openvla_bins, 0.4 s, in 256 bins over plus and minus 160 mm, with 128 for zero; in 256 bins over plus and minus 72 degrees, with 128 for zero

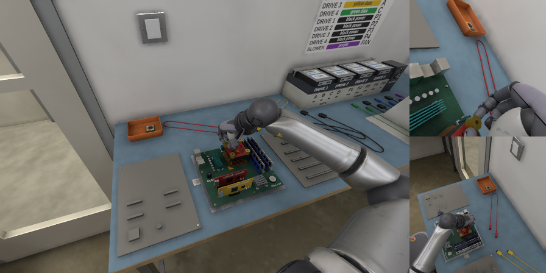R 69 28 593, 1 74 67, -58 -54 61, 6, tips 14 24 91, 15 50 92, 5 36 62, -8 34 55. Base. Head -30 42. Camera 476, 0 -74 -67

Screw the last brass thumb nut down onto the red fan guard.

129 128 128 128 156 154 0 130 140 122 130 119 122 128 128 125 128 128 126 128 128 128 128 128
